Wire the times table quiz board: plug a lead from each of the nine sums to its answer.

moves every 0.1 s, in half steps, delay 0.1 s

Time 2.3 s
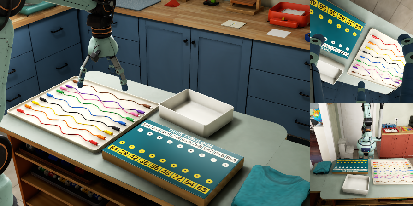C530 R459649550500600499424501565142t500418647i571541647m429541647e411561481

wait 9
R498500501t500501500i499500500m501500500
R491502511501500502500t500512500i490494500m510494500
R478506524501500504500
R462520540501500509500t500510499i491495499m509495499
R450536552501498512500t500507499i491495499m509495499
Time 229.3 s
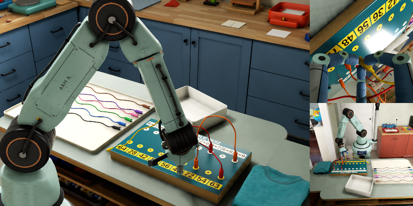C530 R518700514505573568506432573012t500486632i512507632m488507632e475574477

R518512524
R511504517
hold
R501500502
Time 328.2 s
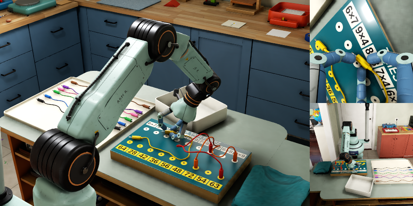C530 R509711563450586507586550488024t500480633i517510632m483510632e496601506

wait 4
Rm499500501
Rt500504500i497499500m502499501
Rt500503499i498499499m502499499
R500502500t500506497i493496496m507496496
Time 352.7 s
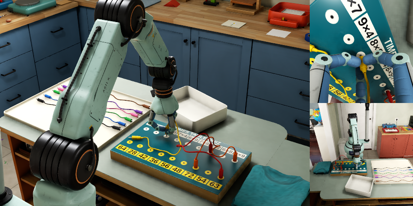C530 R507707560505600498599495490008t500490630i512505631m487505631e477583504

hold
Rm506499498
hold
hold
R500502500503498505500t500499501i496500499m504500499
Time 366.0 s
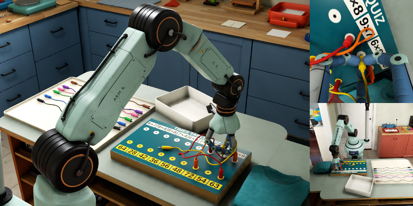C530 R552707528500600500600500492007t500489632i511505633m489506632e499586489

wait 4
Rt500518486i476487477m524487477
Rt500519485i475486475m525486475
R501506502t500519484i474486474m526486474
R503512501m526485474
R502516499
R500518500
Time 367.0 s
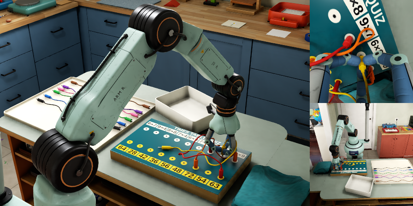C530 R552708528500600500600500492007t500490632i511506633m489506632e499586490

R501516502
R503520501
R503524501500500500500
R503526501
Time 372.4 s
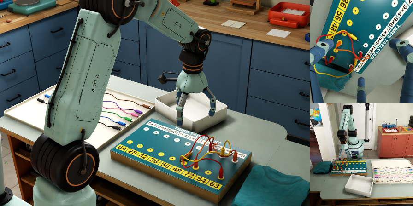C530 R524672535498600505549497587115t500434647i557533647m443533647e473565477

R456518515505428497500
R458520514505428497500
R460522515505430497500
R462524514505434497500
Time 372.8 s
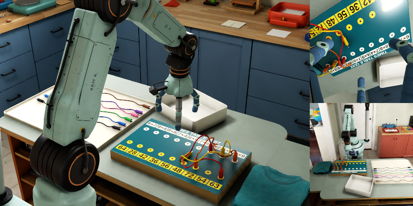C530 R515677538497600507496493600116t500434647i557533647m443533647e471564477

R467528511505446497500
R477532508504460498500
R489536504502478499500
R495540503502490499500
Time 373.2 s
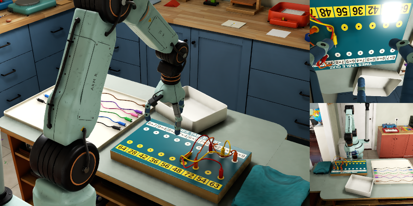C530 R508683541496600509460490591116t500434647i557533647m443533647e470565479

R498544501
R500542500
R500538500500500500500
R500534500
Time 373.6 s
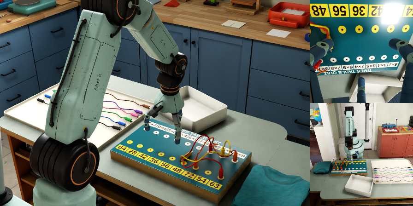C530 R508693541496599509458490590116t500434647i557533647m443533647e473568483

R500524500
R500514500
hold
R500502500
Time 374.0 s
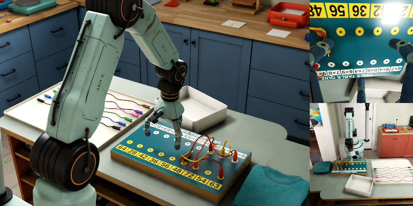C530 R508697541496599509457490590116t500434647i557533647m443533647e475570486

hold
hold
R502512499
R502526499
R505530497
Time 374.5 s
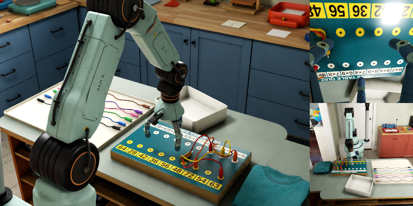C530 R508699541496599509457490590116t500434647i557533647m443533647e476571487

R511528494
R518518488
R524508485
R525504484
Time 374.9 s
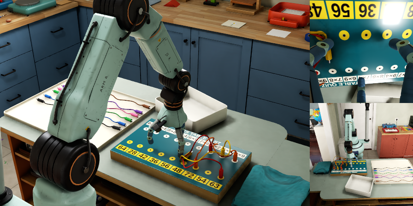C530 R511704539495599509457490590116t500434647i557533647m443533647e479573489

R525504484
R524506485
R521508488
R520506496
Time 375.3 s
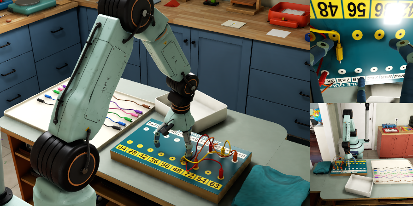C530 R517706535495599509457490590116t500434647i557533647m443533647e482575489

R522504502
R517500506
R510500510
hold
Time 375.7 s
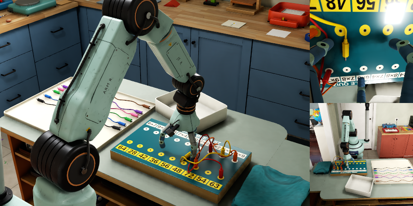C530 R520706536495599509457490590116t500434647i557533647m443533647e484576489

hold
hold
R496500502t500504500i497499500m503499500
R491500505t500511500i488494501m512494501
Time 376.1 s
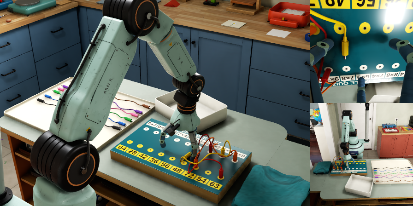C530 R520706537496599509457490590114t500435647i557532647m443532647e484576490

R486500508t500504500i496498500m504498500
R484500509t500508500i489494500m511494500
R482502510t500499500i500500499m500500499
R477502513t500496500i500500499m500500499
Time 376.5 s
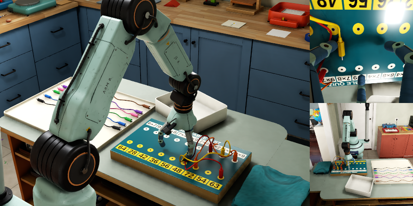C530 R517706538496599509457490590095t500443647i547528647m453528647e483576490

R475502513t500504500i493496499m507496499
R475502513i491495500m509495500
R474502514t500509500i491495500m509495500
R473500513t500508499i492495499m508495499
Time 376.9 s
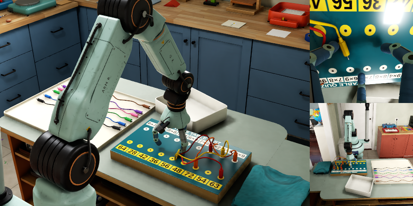C530 R512707541496599509457490590084t500445647i541524646m459524646e481576491

R474500510t500508499i492495499m508495499
R474500507t500503500i503502500m497502500
R480500504i506503501m494503501
R486500503
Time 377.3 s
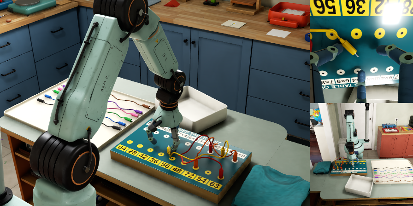C530 R506707544496599509457490590073t500452646i537522646m463522646e478575492

hold
R497502499
R497502499501502502500t500501500
hold
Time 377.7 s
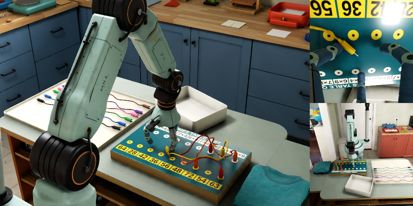C530 R505706544496599509457490590080t500451646i541524647m459524647e478575492

hold
hold
hold
Rt500501501
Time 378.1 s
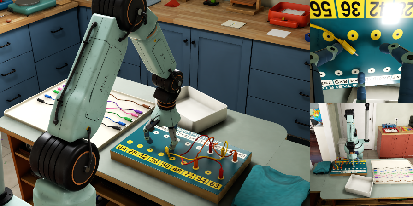C530 R505706544496599509458490590080t500452646i541524647m459524647e478575492

R503504501
R507504505
R507504512503498501500t500501500
R505504522
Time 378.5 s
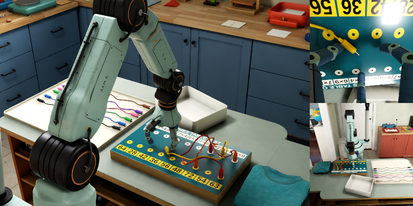C530 R506707544495599509458489590079t500452647i541524647m459524647e478575493

R496504523
R482502517t500499500
R469502510
R466502505
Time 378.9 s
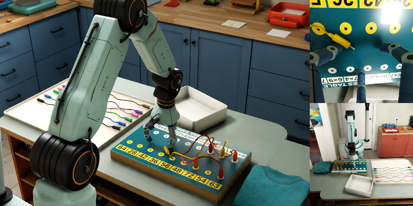C530 R504707548495599510457489590080t500451647i541524647m459524647e478576495

R468502504t500501500
R471502502
R480498502t500502499
R491492505
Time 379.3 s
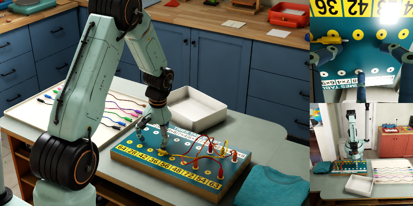C530 R497707549496599510457489590080t500451647i541524647m459524647e475575495

R500488504501506502500t500509494i490494490m510494490
R503490501500516504500t500512490
R502490499501532506500t500512490i488493488m512493488
R500484500501550511500t500512492i489494493m510494493
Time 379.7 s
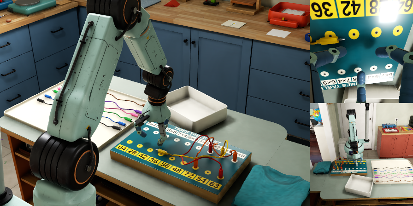C530 R497705550494599511465488593057t500463639i532518638m468518638e474575494

R499480498502568517500i490494496m510494496
R501478497502582520500i491495499m509495499
R503478496501588522500t500503499i495497499m505497499
R505482493498590526500t500503499i496498500m504498500
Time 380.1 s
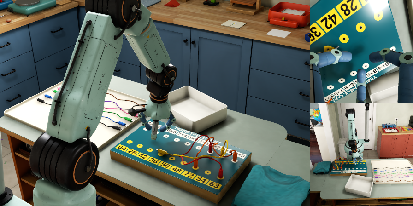C530 R497700550490598516521486597033t500472633i520512633m480512633e474572491

R505490488497588527500t500506500
R505494484496588530500t500504499i498499499m502499499
R504498482494586531500t500508496i491495494m509495494
R506500481492588532500t500501499i497498498m503498498
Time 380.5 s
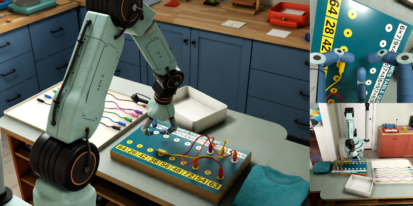C530 R498698547482596523578499562025t500478632i517510632m483510632e475571487

R506502481491588533500t500505497i492495495m508495495
R506500481490586535500t500499502i504503503m496503503
R506500481488584536500
R505502479487584539500
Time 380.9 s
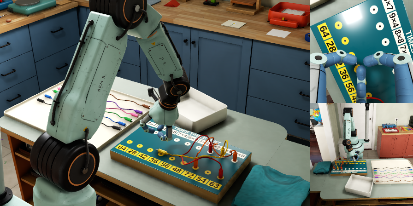C530 R499698543476592530597526500016t500481631i513508630m487508630e478570484

R504504482486578537500
R505506484485570535500
R504514486487558530500
R503522489490542524500
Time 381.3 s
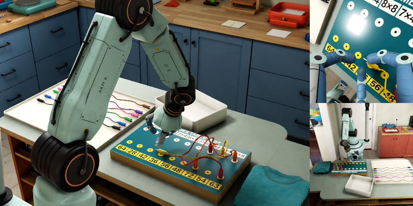C530 R500699539470588536570546446023t500480632i517510632m483510632e481571483

R502526495493524513500
R501530497498510505500
R500526500500502500500
R500518500
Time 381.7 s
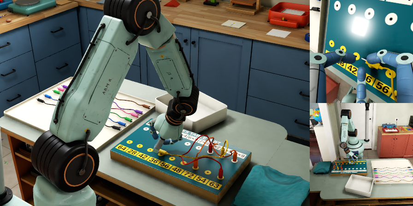C530 R500705538468587538556550434024t500480632i517510632m483510632e485574485

R500510500500500500500
hold
hold
hold
R502500499500498500500
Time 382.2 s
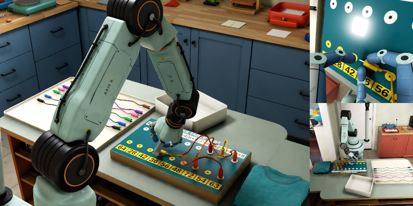C530 R500707538468587538556550434024t500480632i517510632m483510632e487576486

R504500495500494500500
R507500492500492500500
R506500490500492500500
R506500490500494500500
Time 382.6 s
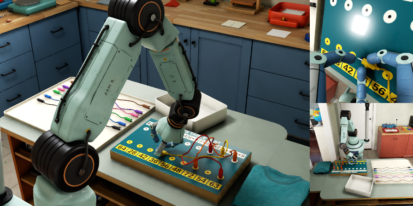C530 R501707537466587536559550436024t500480632i517510632m483510632e488576486

R506500490500494500500
R507500492500492500500
R506500494500486500500
R504500498500480500500
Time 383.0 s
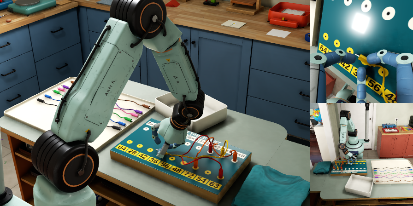C530 R502707535464587534563550440024t500480632i517510632m483510632e489577486

R501502502500476500500
R501504502500474500500
R500508500500480500500
R500510500
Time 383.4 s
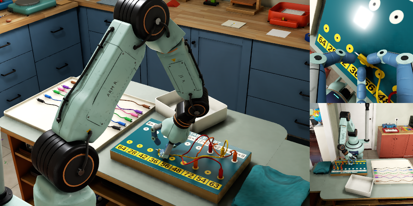C530 R503708535459587527573550452024t500480632i517510632m483510632e491579487

R498508501
R500506500
R500506500
R500508500
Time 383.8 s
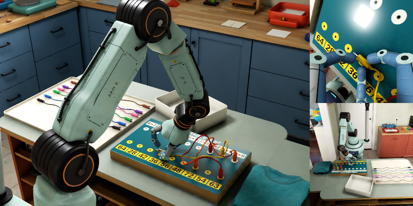C530 R502709534458587527573550454024t500480632i517510632m483510632e492580489

R500508500
R500506500
R500506500
R500500500
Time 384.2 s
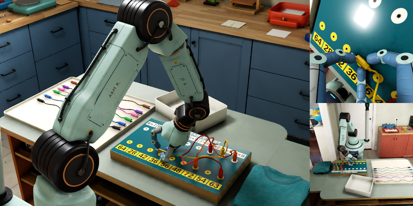C530 R502711534458587527573550454023t500480632i517510632m483510632e492581489

Ri501500501
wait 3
Rm499500501
Ri499500500m500500501
R500502500t500504498i495498497m504497498
Rt500507497i491495495m508495495
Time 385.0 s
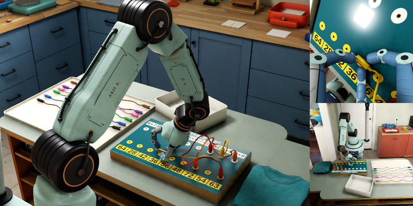C530 R502711534458587527573550454023t500480632i517510633m483510632e492581489

Rt500509495i488493492m512493492
Rt500508496i489494493m511494493
Rt500506498i488495493m512495493
hold
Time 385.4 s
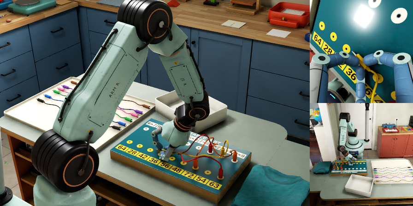C530 R502711534458587527573550454010t500488627i513506630m487505630e492581489

Rt500501502i487495491m512496492
Rm513497491
R500496500t500499503i487496490
R500492500t500498503m512498491
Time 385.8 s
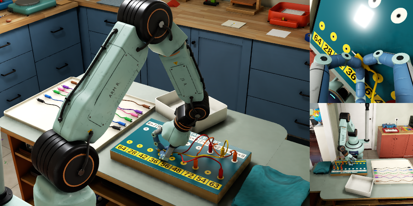C530 R502711534458587527573550454008t500491626i512505631m487505631e492581489

R498486501t500498503i488497491
R498484501i489498492m511499492
R500484500
R500486500t500500501i490499493m511500493
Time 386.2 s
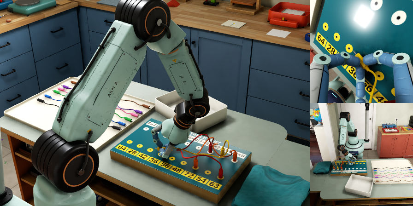C530 R502708535458587527573550454010t500488629i512505631m487505631e491579488

hold
R500498500t500499501m510499493
hold
hold
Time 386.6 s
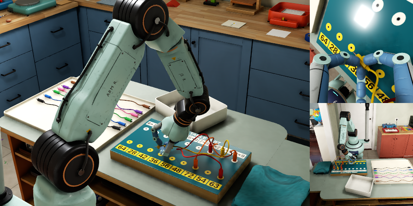C530 R502706535458587527573550454010t500488630i513506631m488506631e490578487

Ri489499493
Rt500501500i488498492m511498493
Rt500502499
hold
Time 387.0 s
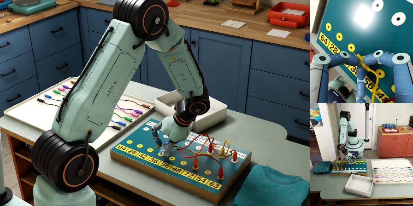C530 R502706535458587527573550454011t500487631i513506631m488507630e490578487

hold
Ri487499491
R500498500t500500501
R502494499
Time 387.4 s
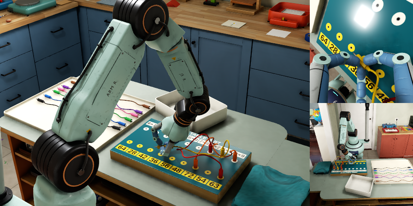C530 R502706535458587527573550454010t500488630i512506631m488507630e490578487

R502490499499498498500m511497492
R504486498495496491500i488499492m511498493
R504482495491494484500i488500492m510498493
R507478492487492475500t500499501
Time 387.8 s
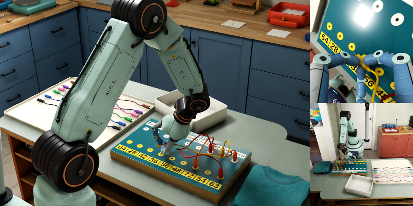C530 R503704534462589524576545454010t500488630i512506631m488507630e487575486

R509478488482490467500
R511480487480488459500i488499492
R514484488479488457500m511497492
R512486489479488457500i487499491m512497492
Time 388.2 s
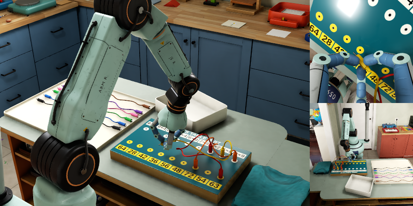C530 R506700531482598511587522456011t500487631i512506631m487507630e479570484

R512490489480488456500
R511496487482488455500
R511500487482490455500
R510504485482490455500t500501499
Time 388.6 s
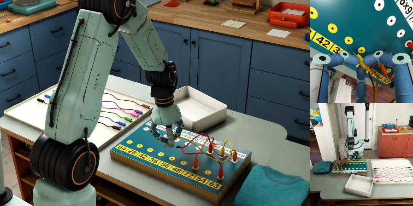C530 R509698529514599497592486463011t500487631i512506630m487507630e471567483

R513506486481490453500
R514510488483492452500
R514514488484492454500i487497490m513496491
R511514491486494462500t500502500i486497490m514496491
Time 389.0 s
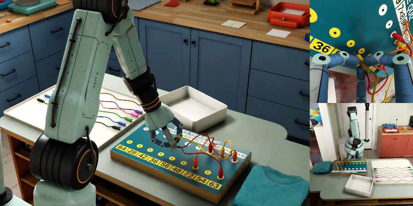C530 R513699526547587487583451474011t500487630i511507630m487507630e467569490

R509514495489496472500t500508496i488493492m512493492
R504512495496498484500m513493492
R501508497499498494500
R501504497t500504499i489494493m512495493
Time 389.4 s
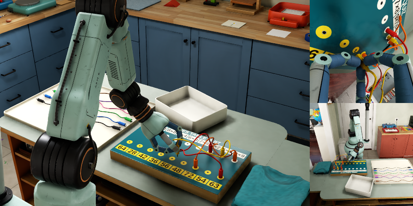C530 R515701524565574483571433480008t500491629i512506631m487505631e466575499

Rt500501501i490496494m510496494
Rt500499502i492497495m508498495
Rt500498503i494498497m506499497
Rt500497503i496499498m505500498
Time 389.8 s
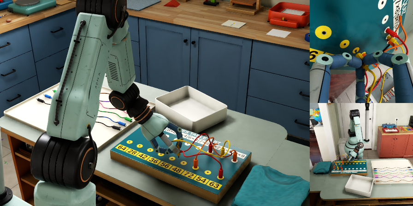C530 R515702524566573483571432481007t500492628i512506632m487505632e467575499

R504502498499500503500m504500498
R509502495499500507500i497500499m503500499
R516502491498502513500t500499501m503501499
R518504490499502514500
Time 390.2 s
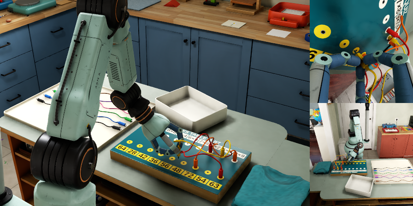C530 R516702523564575483573434481009t500489631i512506633m487505632e467575498

R516504491501500513500t500499501i498500499
R511502494499500510500m502501499
R505500497498500505500
R502500499501500502500
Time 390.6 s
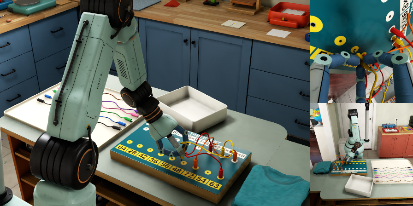C530 R519703521556581482579441482010t500488632i512506633m487506633e470574495

Rt500498501i500501500m501501500
Ri500502500
Rm501501500
Ri499501499
